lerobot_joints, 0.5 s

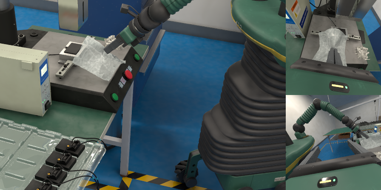R joints 75 50 26 115 38 87 27, 341 -246 1025, 17 98 -7, 99 -17 0, 110. L joints 2 52 21 89 61 5 90, 686 -25 911, 55 -41 -72, -60 -80 0, 2. Torso joints 636. Camera 931 1366 1689, -22 -79 -57, -97 22 6
{"right_j1.pos": 74.9, "right_j2.pos": 50.2, "right_j3.pos": 26.4, "right_j4.pos": 114.6, "right_j5.pos": 37.5, "right_j6.pos": 87.2, "right_j7.pos": 26.9, "right_grip.pos": 100, "left_j1.pos": 1.5, "left_j2.pos": 51.9, "left_j3.pos": 21.3, "left_j4.pos": 88.6, "left_j5.pos": 60.7, "left_j6.pos": 4.7, "left_j7.pos": 90.1, "left_grip.pos": 1, "t1.pos": 636.0}

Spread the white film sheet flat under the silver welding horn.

{"right_j1.pos": 74.9, "right_j2.pos": 50.1, "right_j3.pos": 26.5, "right_j4.pos": 114.6, "right_j5.pos": 37.6, "right_j6.pos": 87.2, "right_j7.pos": 27.0, "right_grip.pos": 100, "left_j1.pos": 3.0, "left_j2.pos": 52.3, "left_j3.pos": 23.5, "left_j4.pos": 88.6, "left_j5.pos": 49.3, "left_j6.pos": 3.7, "left_j7.pos": 100.3, "left_grip.pos": 0, "t1.pos": 635.4}
